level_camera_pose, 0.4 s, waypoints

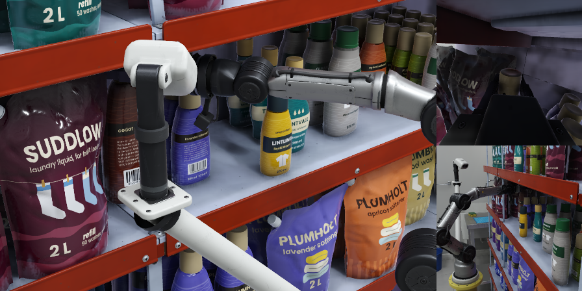R -172 413 1117, -95 3 30, 30 0 95, 39. Camera 646, 0 44 90, 100 0 0
R457603529405503530530500595039

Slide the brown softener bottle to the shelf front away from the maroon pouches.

R457601529405503530530500595029
